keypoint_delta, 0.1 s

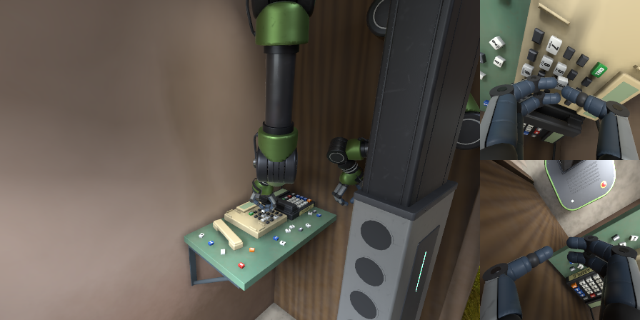R 425 464 894, 0 100 0, -97 0 -26, 18, tips 0 -18 130, 12 17 131, -12 17 130. L 106 536 981, 12 99 12, -91 6 42, 2, tips 0 11 129, 12 -12 131, -12 -6 129. Base. Camera 1392, 0 30 95, 100 0 0

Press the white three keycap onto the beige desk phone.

R500500500496500499504500501t500500500i500500500m500500500 L503505522505499498496499500t500496498i500506497m500500500 B500500500
